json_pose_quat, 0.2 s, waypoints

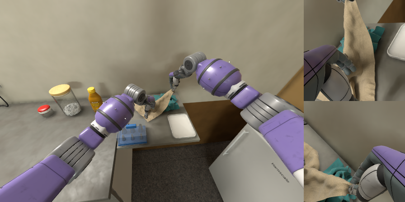R 636 -185 1063, 0 0 -100, 96 28 0, 0, tips 14 41 123, 17 53 124, 7 45 62, -10 43 56. L 566 -43 960, 0 -1 -100, -87 50 0, 69, tips 15 -5 125, 21 -88 126, 4 -89 125, -12 -88 122. Base. Head -6 40. Camera 105 -8 1431, 76 -8 -64, -10 -100 0
{"right": {"position": [0.636, -0.185, 1.063], "rotation": [0.002, 0.602, 0.799, 0.001], "gripper": 0.000, "thumb": [0.014, 0.041, 0.123], "index": [0.017, 0.053, 0.124], "middle": [0.007, 0.045, 0.062], "ring": [-0.010, 0.043, 0.056]}, "left": {"position": [0.566, -0.043, 0.960], "rotation": [0.003, 0.499, -0.866, 0.002], "gripper": 0.069, "thumb": [0.015, -0.005, 0.125], "index": [0.021, -0.088, 0.126], "middle": [0.004, -0.089, 0.125], "ring": [-0.012, -0.088, 0.122]}, "base": [0.000, 0.000, 0.000], "head": [-0.100, 0.701]}

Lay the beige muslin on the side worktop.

{"right": {"position": [0.636, -0.186, 1.063], "thumb": [0.019, 0.070, 0.107], "index": [0.023, 0.025, 0.108]}, "left": {"position": [0.566, -0.044, 0.957], "rotation": [0.003, 0.477, -0.879, 0.002], "gripper": 0.060, "thumb": [0.015, -0.009, 0.125], "index": [0.021, -0.083, 0.126], "middle": [0.004, -0.084, 0.125], "ring": [-0.012, -0.083, 0.122]}, "head": [-0.102, 0.703]}
